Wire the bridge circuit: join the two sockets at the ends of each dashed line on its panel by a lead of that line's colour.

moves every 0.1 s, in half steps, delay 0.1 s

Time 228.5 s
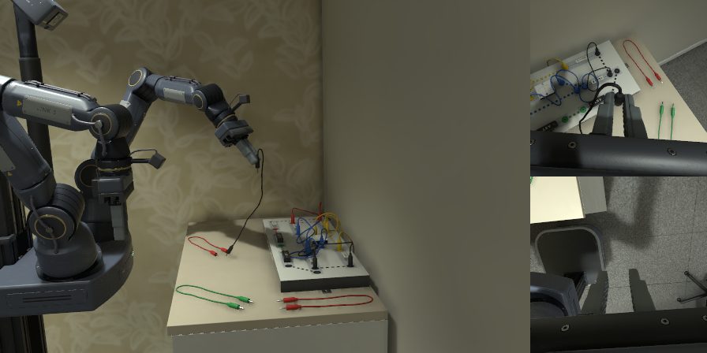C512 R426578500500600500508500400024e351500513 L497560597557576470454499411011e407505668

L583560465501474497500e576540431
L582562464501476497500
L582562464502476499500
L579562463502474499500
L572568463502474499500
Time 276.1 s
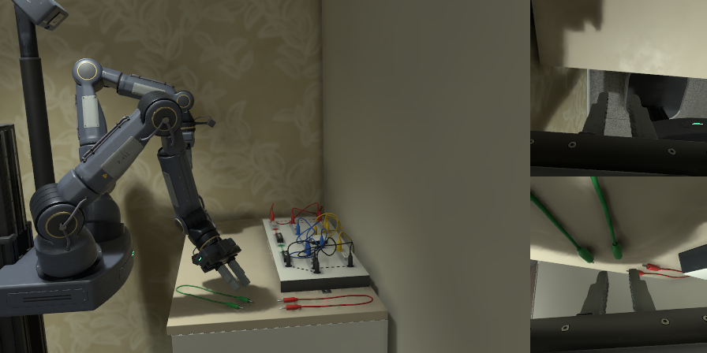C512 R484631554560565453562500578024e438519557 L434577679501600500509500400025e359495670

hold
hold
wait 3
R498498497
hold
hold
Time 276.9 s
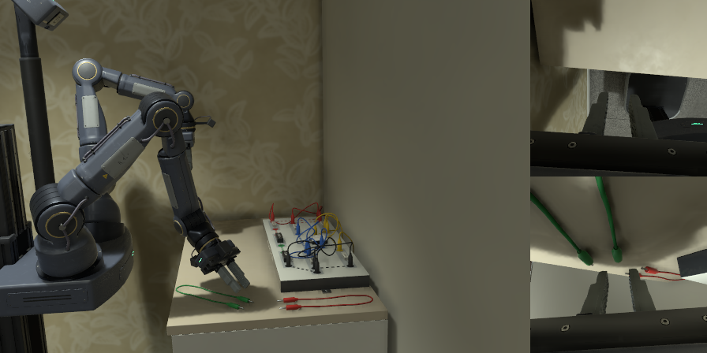C512 R484632553561565454561500580024e438520557 L434577679501600500509500400025e359495670

hold
R500520500
R502538499499500498500
R501538497
R498524497
R499510498
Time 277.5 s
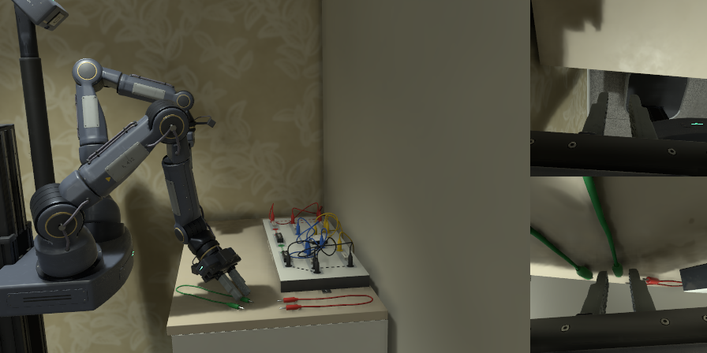C512 R484638553561564453561500580024e442525560 L434577679501600500509500400025e359495670

hold
hold
hold
R499502498501500502475
hold
hold
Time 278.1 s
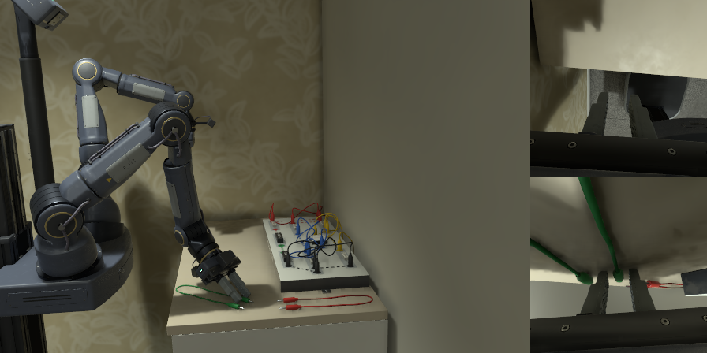C512 R484639553561564453561500580024e442526560 L434577679501600500509500400025e359495670

R499502498500500500500
hold
hold
R499494498503504505500
R500478500507508510500
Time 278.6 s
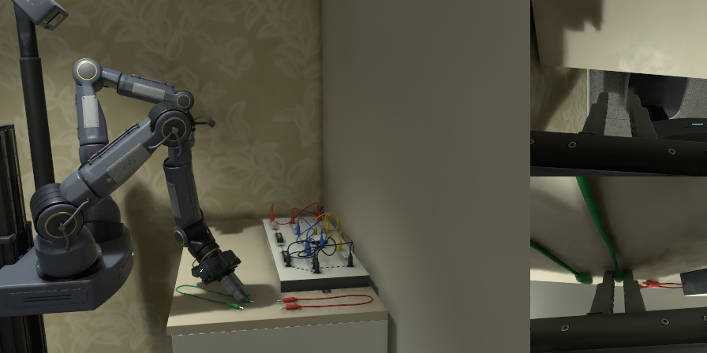C512 R484639554561564453561500580011e442526560 L434577679501600500509500400025e359495670

R506458508513514515500
R508446519518520519500
R512444528522524521500
R516446538525524522500
R518452544525522522500
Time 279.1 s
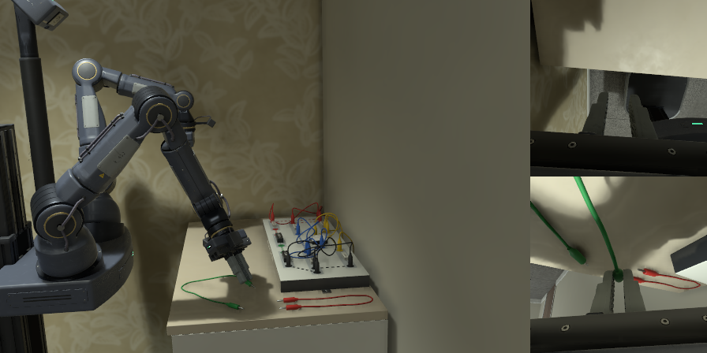C512 R487627558542579455573500568011e436517551 L434577679501600500509500400025e359495670

R518458548524522520500
R519464550524524518500
R522468553526524516500
R523472555527524515500
R524474556530524516500
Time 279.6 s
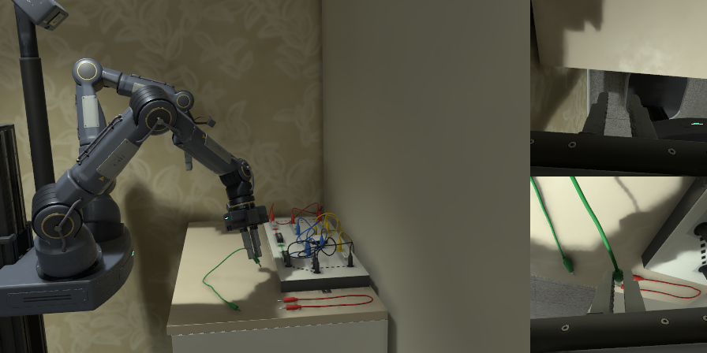C512 R493617572518593469586500551011e437517544 L434577679501600500509500400025e359495670

R524478556529522514500
R527482557528524512500
R525486558528524510500
R525488558531524510500
R524490556532524507500
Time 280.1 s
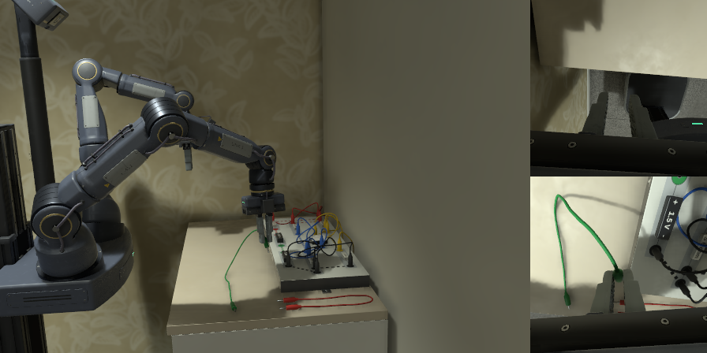C512 R500612588502600493595500531011e443524544 L434577679501600500509500400025e359495670

R523494555531522506500
R523498555531522506500
R522502553532524505500
R520504551531524503500
R521506549532524500500
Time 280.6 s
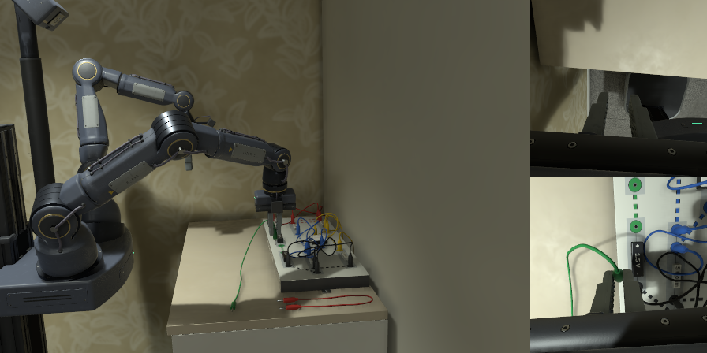C512 R506612603498598521600500510011e448531543 L434577679501600500509500400025e359495670

R518512548532522500500
R517514542533522499500
R513520537532524497500
R511526531531524496500
R507526524530522494500
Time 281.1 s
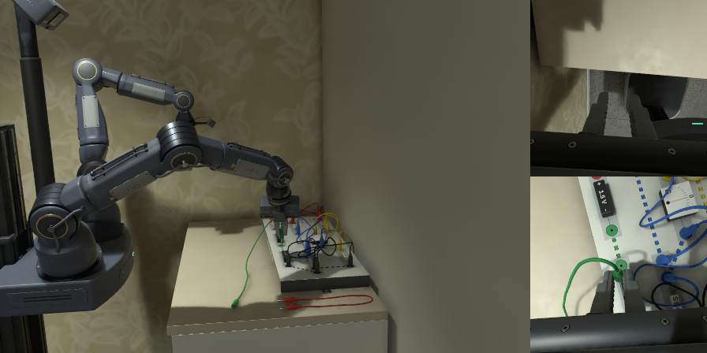C512 R511616615506588548599500488011e451537539 L434577679501600500509500400025e359495670

R503524512525518495500
R501522504519514496500
R500516500512510497500
R499508498508506497500
hold
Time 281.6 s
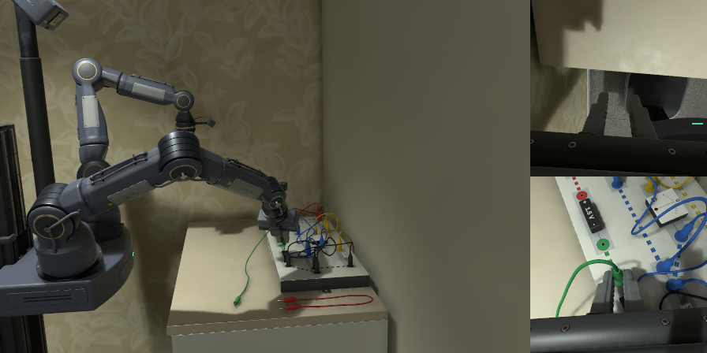C512 R512622617516577561597500475011e453542532 L434577679501600500509500400025e359495670

hold
R497500499
hold
hold
hold
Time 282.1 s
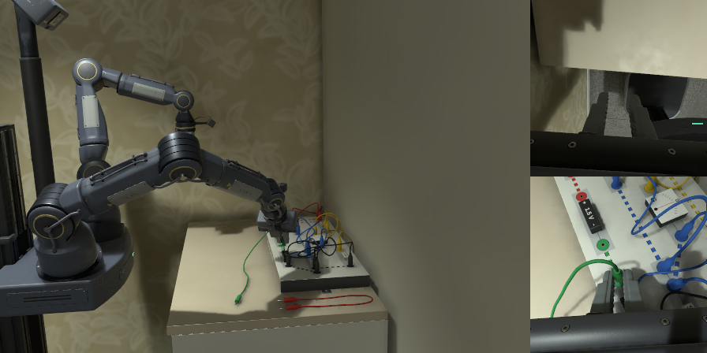C512 R512623617517577562597500474011e453542531 L434577679501600500509500400025e359495670

hold
hold
hold
hold
R496500501
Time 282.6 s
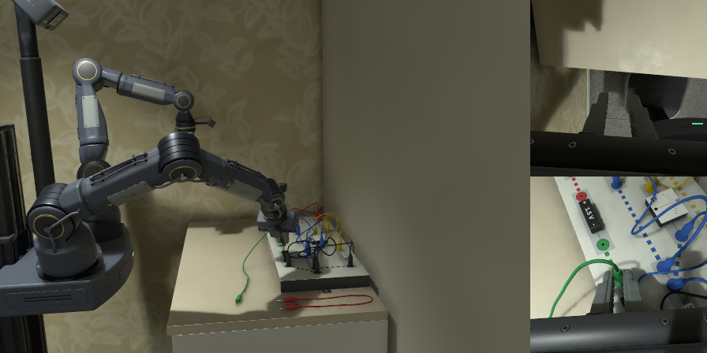C512 R512623617517577562597500474011e453542531 L434577679501600500509500400025e359495670

R496504501
R497508499
R497510499
R499510498
R499510498
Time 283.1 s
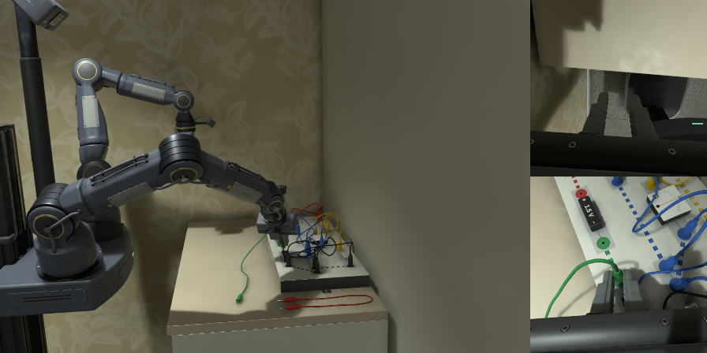C512 R512625617517577562597500474011e453543531 L434577679501600500509500400025e359495670

R499512498
R496512498498500501500
R496514498
R495516496497498502500
R495516496
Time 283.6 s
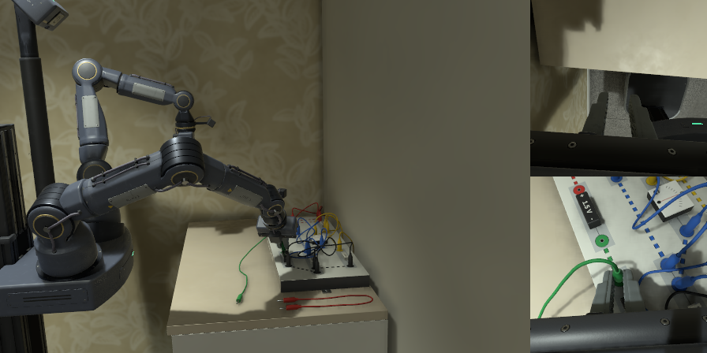C512 R512627618517576562597500474011e454545531 L434577679501600500509500400025e359495670

R494518495
R494522495
R494526495496498505500
R493526493
R493526493493498505500
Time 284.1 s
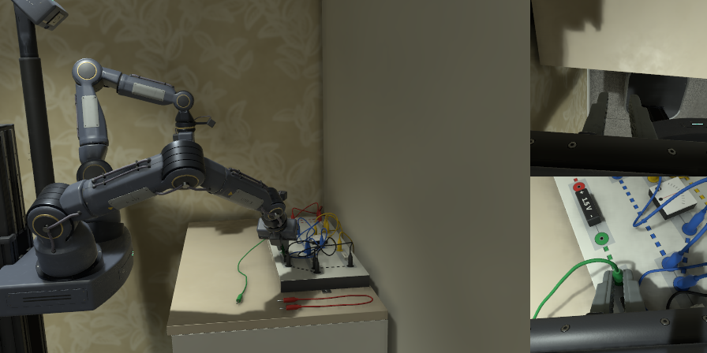C512 R512628617516576563597501475011e455547531 L434577679501600500509500400025e359495670

R492528491493498505500
R492532491
R499500498500500500500
hold
hold
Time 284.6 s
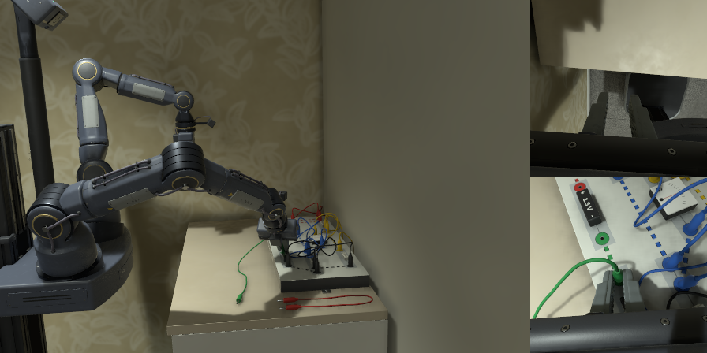C512 R512628617515576563597501476011e455548530 L434577679501600500509500400025e359495670

hold
hold
R499498498
R499496498
hold
hold
R499496498500500500514
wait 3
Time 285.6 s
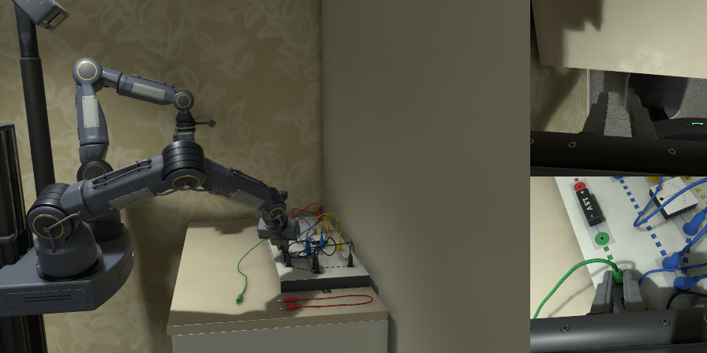C512 R512628618515576563597501476011e455547531 L434577679501600500509500400025e359495670

hold
hold
R495492493496500501500
R493476483487500502500
R489460469476500504500
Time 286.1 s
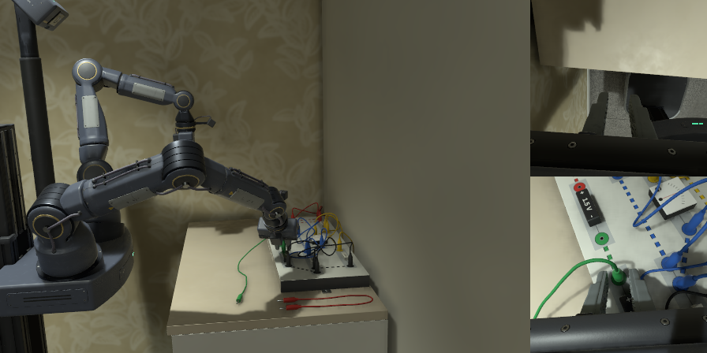C512 R512628617515577562597501476025e454546531 L434577679501600500509500400025e359495670

R483454458468498507500
R478452447465498509500
R476458439465498509500
R473466436464498508500
R470472435462498509500
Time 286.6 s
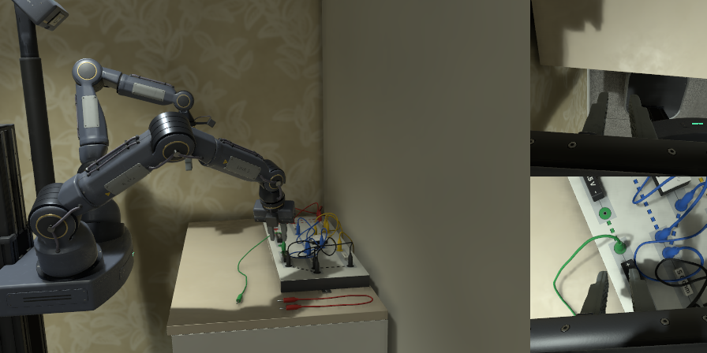C512 R508617605509591539597500477025e447530536 L434577679501600500509500400025e359495670

R467476433462498509500
R465482432462498509500
R465490432462498509500
R463494431462498509500
R463500431462500509500
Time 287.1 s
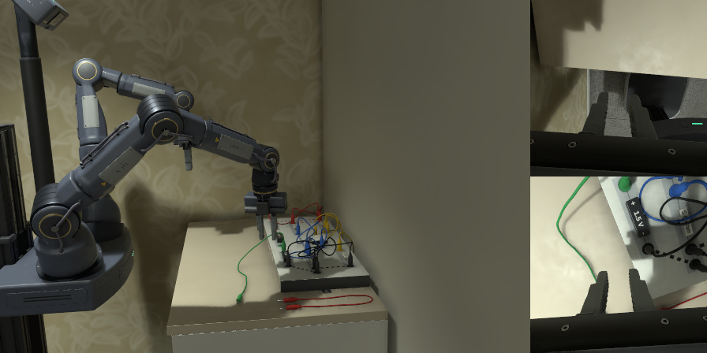C512 R500611588502600507598500478025e441521541 L434577679501600500509500400025e359495670

R463504431464500508500
R465510434464498508500
R466514436462498509500
R466520439462498509500
R464524440462498509500
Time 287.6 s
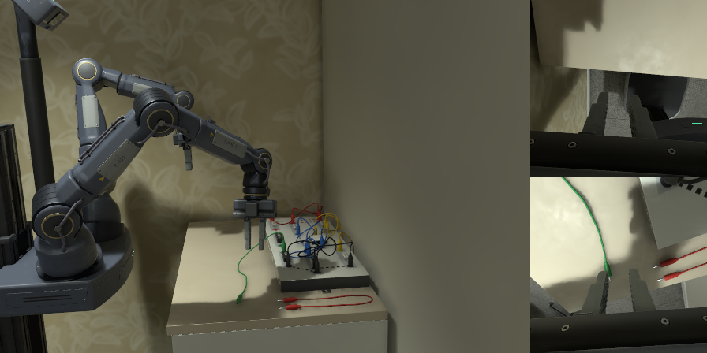C512 R491613570495596474598500479025e438518546 L434577679501600500509500400025e359495670

R467526445464498508500
R471532450464498508500
R475538456463498506500
R477544463463498506500
R482544474467500505500
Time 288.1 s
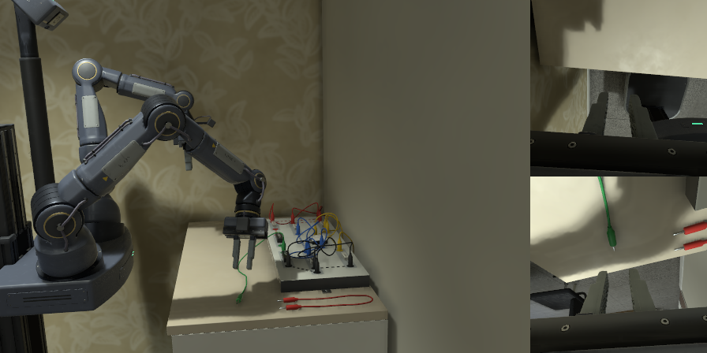C512 R483621556489581443598500481025e441523555 L434577679501600500509500400025e359495670

R488540482473500506500
R494532492479500505500
R497522495485500503500
R498514497491500501500
R499504498
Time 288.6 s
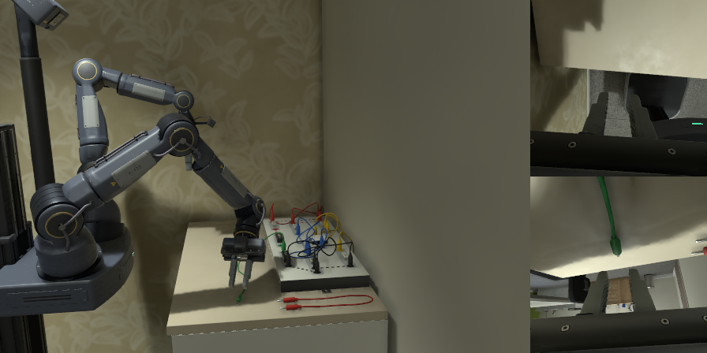C512 R480631552486565426598500481025e446534566 L434577679501600500509500400025e359495670

hold
hold
hold
R500510507500498500500
R501520516
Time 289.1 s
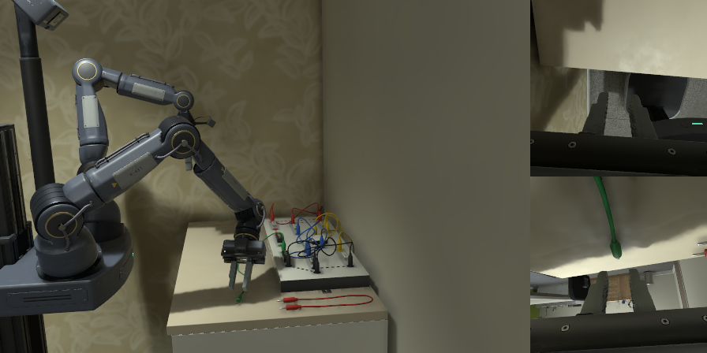C512 R480632552486564425598500482025e446535566 L434577679501600500509500400025e359495670

R501528516500498500500
R501528509500498500500
R499524503
R500516500502498499500
R499508498
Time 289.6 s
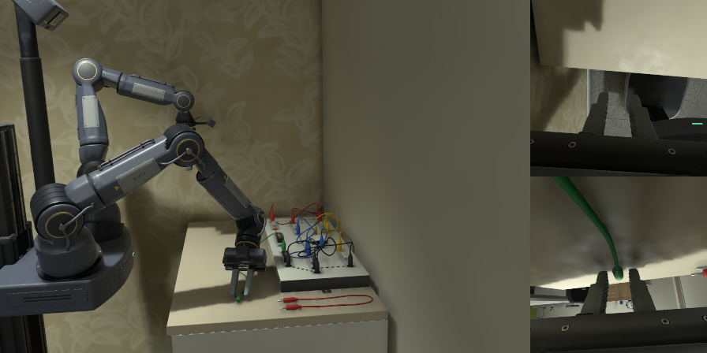C512 R481639556487564424599500483025e448541570 L434577679501600500509500400025e359495670

hold
hold
R497502499500500500475
hold
hold
hold
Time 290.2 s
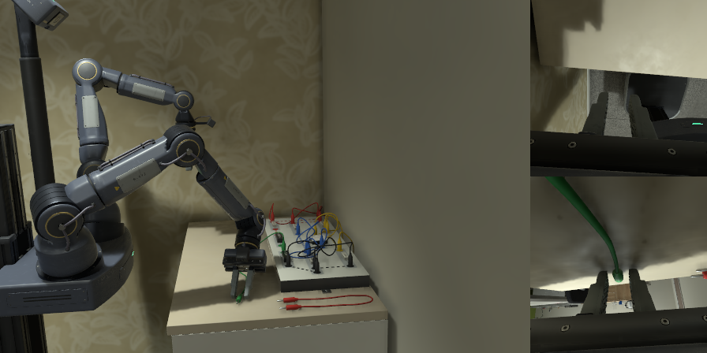C512 R481639556488564424599500484024e448541570 L434577679501600500509500400025e359495670

hold
R501502497
R501498497502500499500
R503478498509504499500
R504450499515508497500
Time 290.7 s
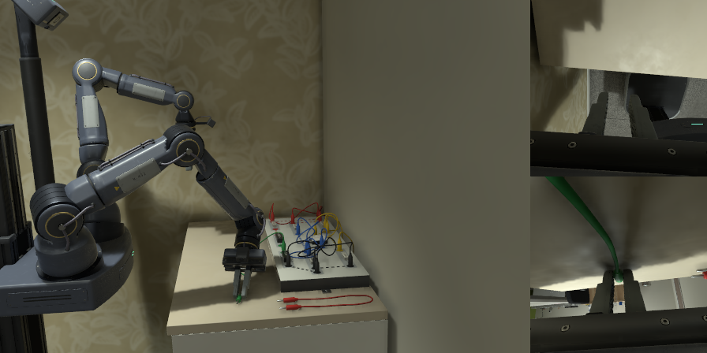C512 R481639556487565425599500483011e448541570 L434577679501600500509500400025e359495670

R506424505521514495500
R508408516525518495500
R517402525529518492500
R521404534529518490500
R525412544529520490500
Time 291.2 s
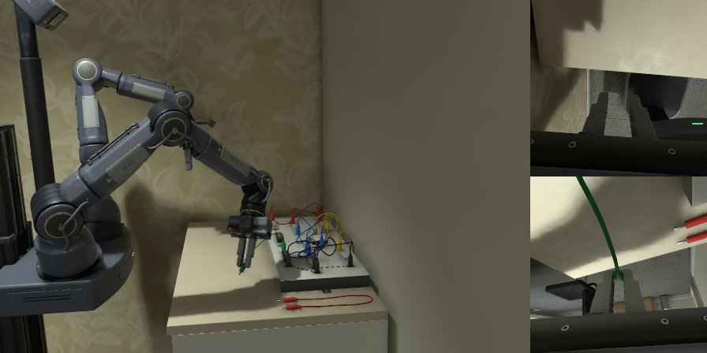C512 R485617560483580443595500470011e443526558 L434577679501600500509500400025e359495670

R530418552529520490500
R533424560530520487500
R534434564530518487500
R536442570529520485500
R538450573528520484500
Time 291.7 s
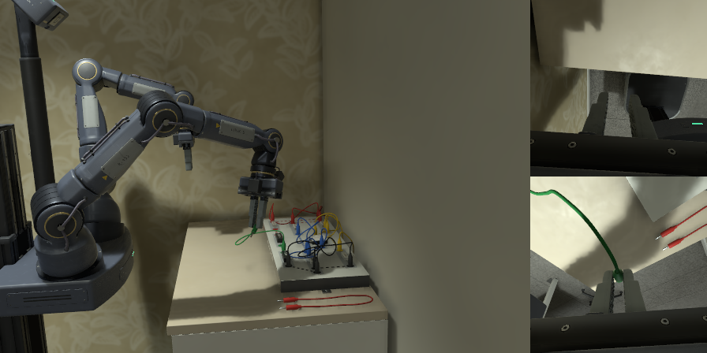C512 R493597576484594470589500454011e438519553 L434577679501600500509500400025e359495670

R539458578526520482500
R538464581526520482500
R536476582526518482500
R536484582527518479500
R532494580526520478500
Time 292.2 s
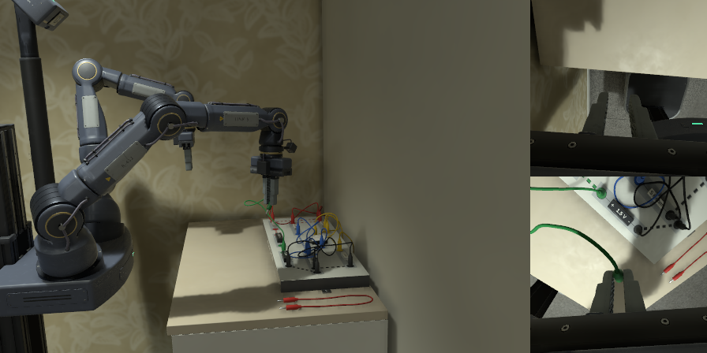C512 R504588597497600496579500438011e440521557 L434577679501600500509500400025e359495670

R530502579524520479500
R527514578523518477500
R526522574522518475500
R521534570522520475500
R516546566522520475500
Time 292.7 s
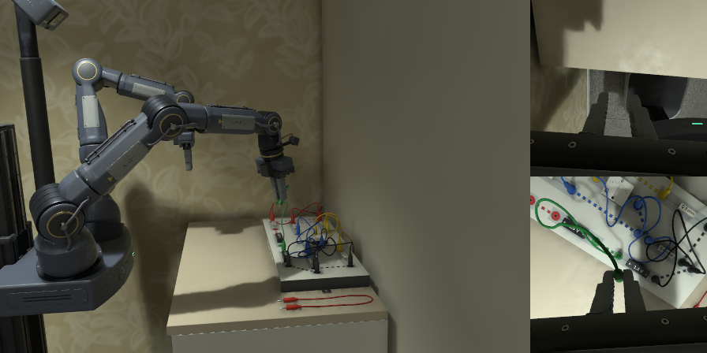C512 R512591619518597516566500425011e439522562 L434577679501600500509500400025e359495670

R509558556521520474500
R503566547518520473500
R493580536517520472500
R486586526517518472500
R483578514514516474500
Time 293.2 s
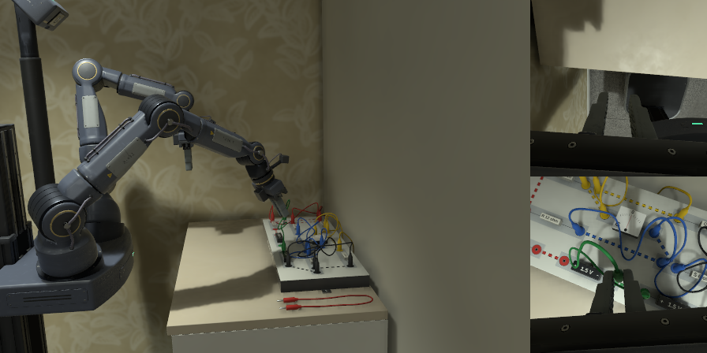C512 R513609632544586526551500414011e436522570 L434577679501600500509500400025e359495670

R483566504511512480500
R487544499505508487500
R489530495503506491500
R493512497
hold
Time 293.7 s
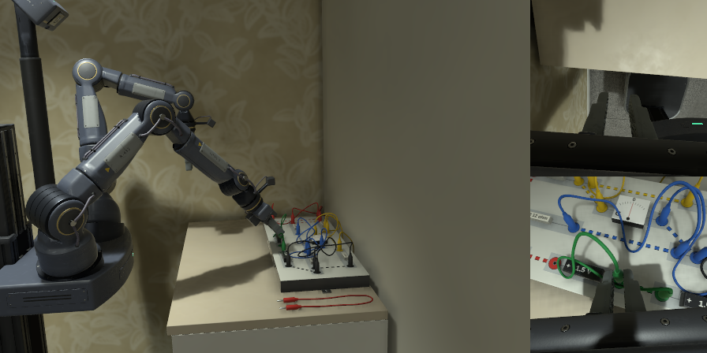C512 R510622634558577528543500410011e427524586 L434577679501600500509500400025e359495670

hold
hold
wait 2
R499502498
R499506498
R499510498
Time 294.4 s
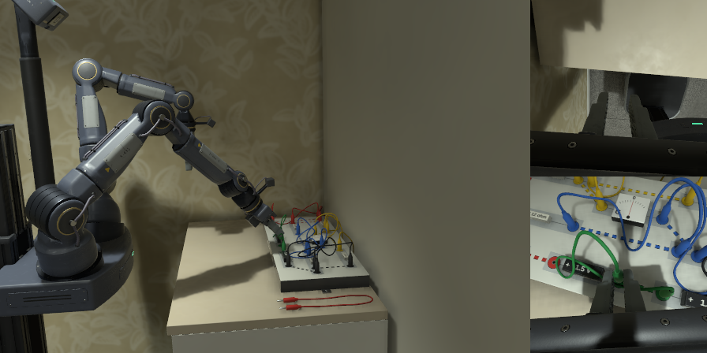C512 R510623634558577527543500410011e427524587 L434577679501600500509500400025e359495670

R499510498
R499510498
R498512497
R498512497
R497512495
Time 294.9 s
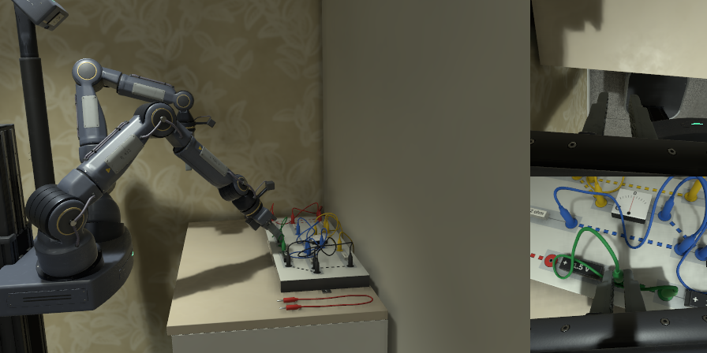C512 R510625634558576528543500410011e428526588 L434577679501600500509500400025e359495670

R497516492498502504500
R496518491
R495516489
R494520492
R494524492
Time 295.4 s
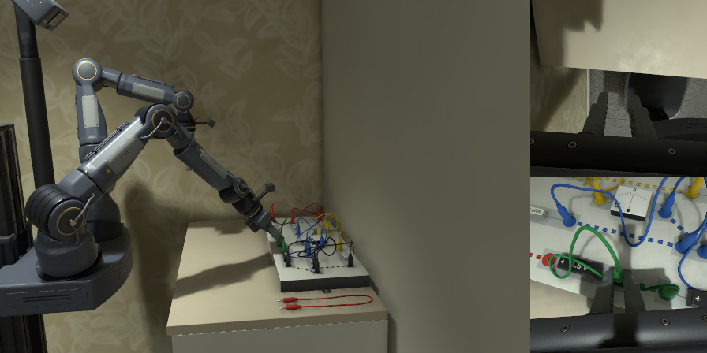C512 R510627634559576528543501410011e428527589 L434577679501600500509500400025e359495670

R495528489493500505500
R494530487493500507500
R493530483
R492526481495502506500
R492530481
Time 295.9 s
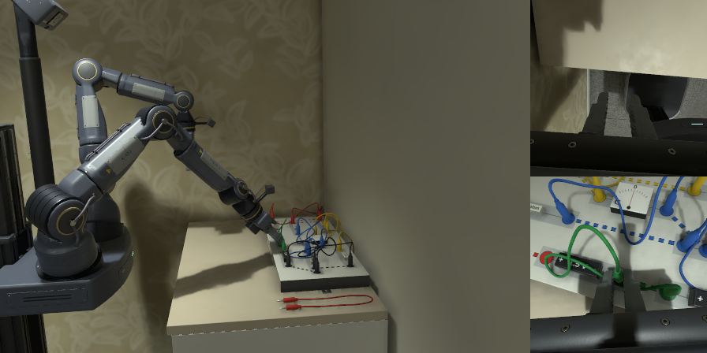C512 R510628634558576528543500410011e428528589 L434577679501600500509500400025e359495670

R492532481493504507500
R499498498500500500500
hold
hold
hold
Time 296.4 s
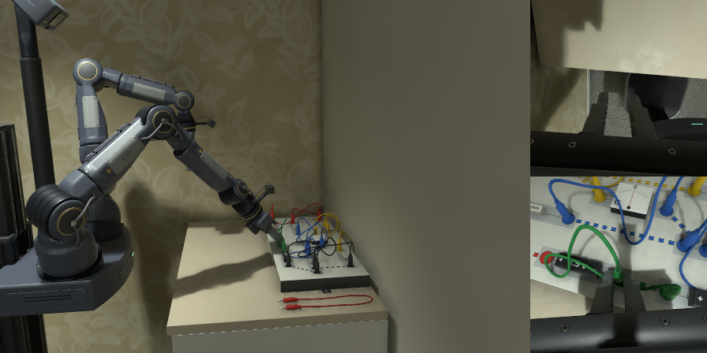C512 R510628634558576528543500410011e428528589 L434577679501600500508500400025e359495670

hold
hold
R499496496
hold
hold
R499494498500500500514
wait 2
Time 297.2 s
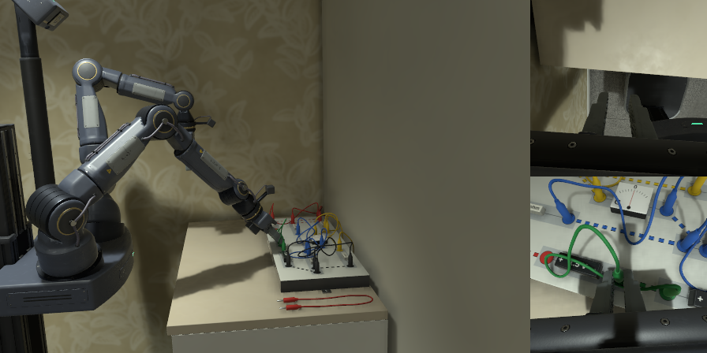C512 R510628634558576528544501410011e428528589 L434577679501600500509500400025e359495670

hold
R498498497
hold
R492488491499502503500
R480466482496504508500
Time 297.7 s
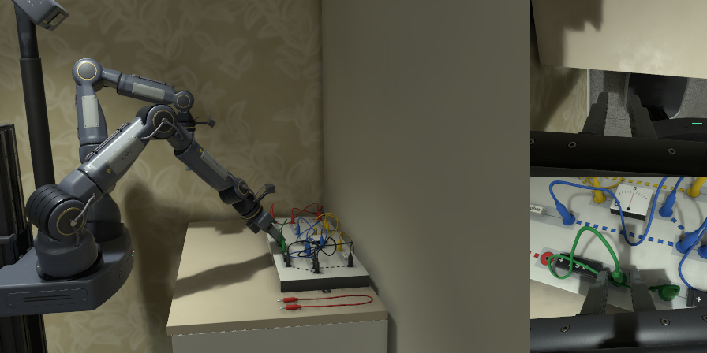C512 R510628634558576528544500410025e428527588 L434577679501600500509500400025e359495670

R474448462492506517500
R472440434490508524500
R480442410488510528500
R486452398488510528500
R493468391489510527500
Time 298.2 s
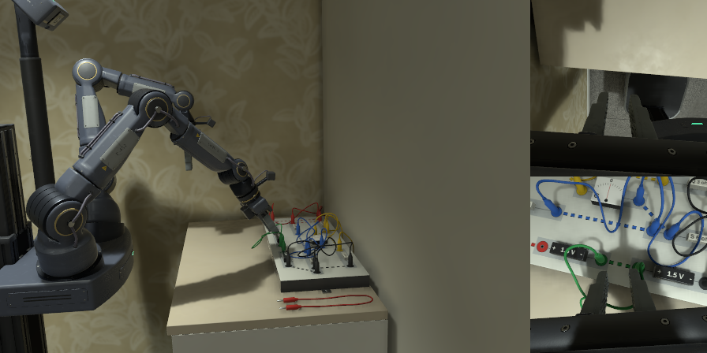C512 R505616621547586519538500407025e428516573 L434577679501600500509500400025e359495670

R499480385490512528500
R504492388492510527500
R510498387492510527500
R511506388492510527500
R513512387492510527500
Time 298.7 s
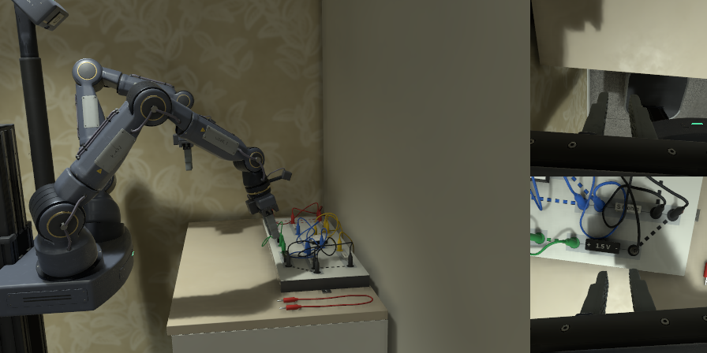C512 R505611592525597508529500404025e433514553 L434577679501600500509500400025e359495670

R515520391494508526500
R516526392494510526500
R516538399492510527500
R517548404493510529500
R513554423495510528500
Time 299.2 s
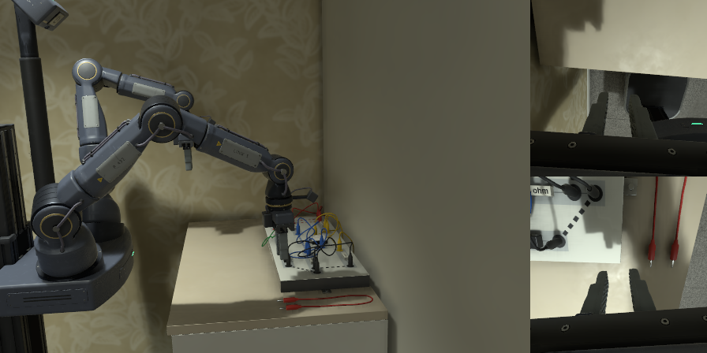C512 R510617563500600500520500402025e443523543 L434577679501600500509500400025e359495670

R509554446495510525500
R505544472497506517500
R501532487498504511500
R498518497
hold
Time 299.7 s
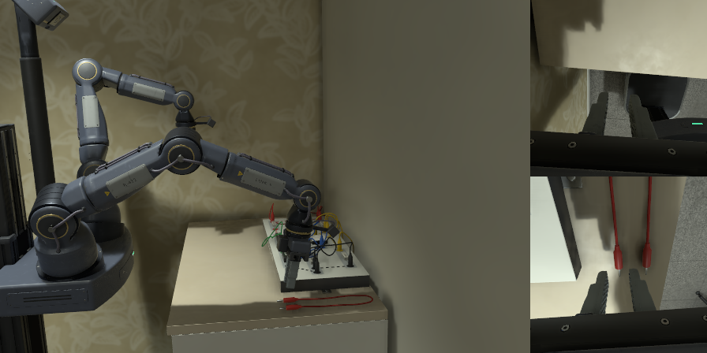C512 R513630551480598498513500401025e453541541 L434577679501600500509500400025e359495670

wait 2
R499498498
hold
R499506498
R499522498
R499534498
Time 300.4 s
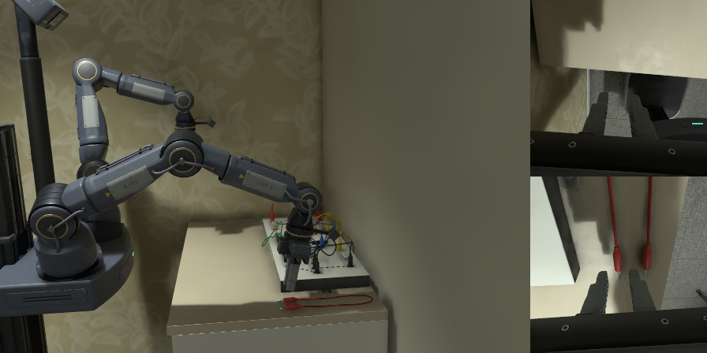C512 R513631551480598497513500401025e453542541 L434577679501600500509500400025e359495670

R499536498
R499530498500502500500
R497520499
R498512501
hold
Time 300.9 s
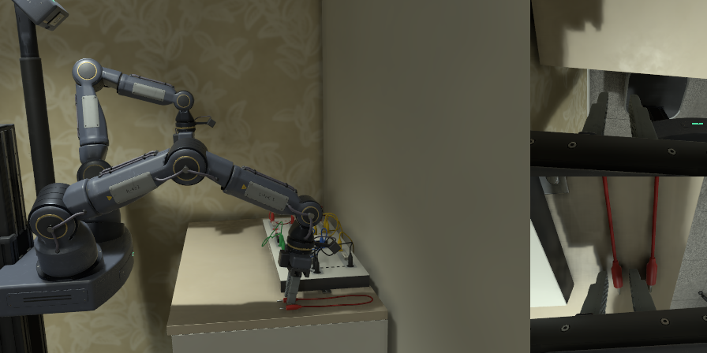C512 R513640550480598497512500401025e455547541 L434577679501600500509500400025e359495670

hold
hold
R497498499
R497498499500500500475
hold
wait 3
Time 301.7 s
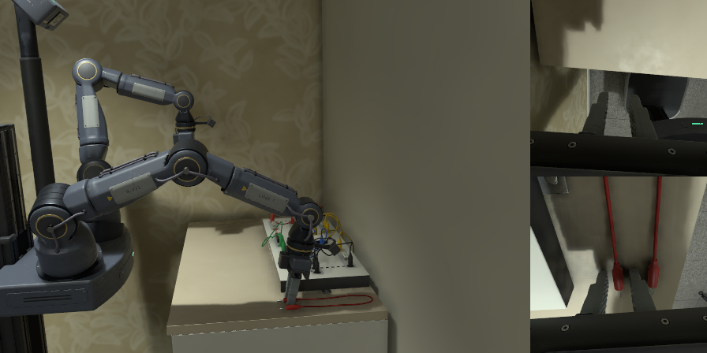C512 R513640551480598497512500401019e455547542 L434577679501600500509500400025e359495670

hold
R496496498
R486488497500502500500
R473478496500504500500
R453476495500508500500
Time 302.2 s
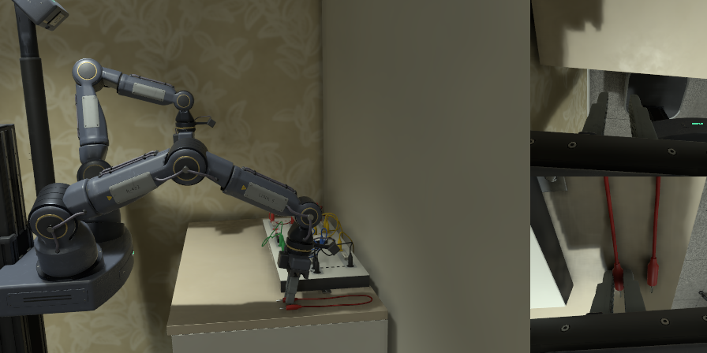C512 R512640550479598498511500401011e455545541 L434577679501600500509500400025e359495670

R435480493500510500500
R418488493500510500500
R413496496501512502500
R409500501501514502500
R410500506500512500500
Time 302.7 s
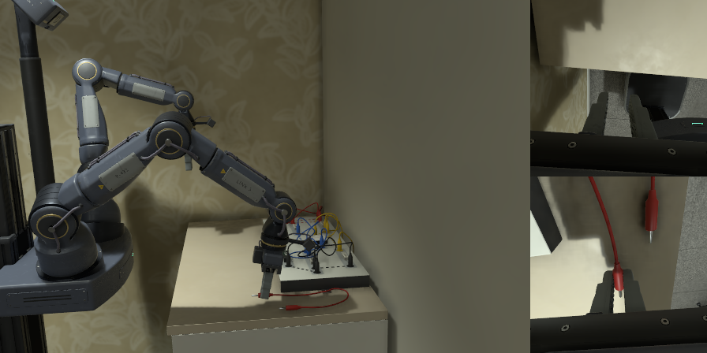C512 R495636549480598499503500400011e447529537 L434577679501600500509500400025e359495670

R417506510500512500500
R429512510501510502500
R452518504499508503500
R471518503
R487512502500502500500
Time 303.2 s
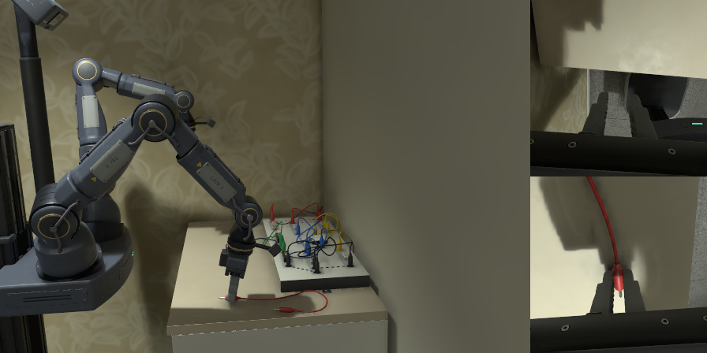C512 R475638551479598502493500400011e440520536 L434577679501600500509500400025e359495670

hold
hold
hold
hold
hold
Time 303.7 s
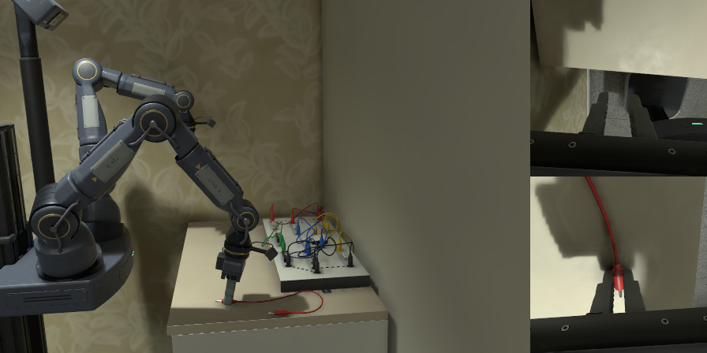C512 R474640551479598502492500400011e440520537 L434577679501600500509500400025e359495670

hold
R497498499500500500515
hold
hold
hold
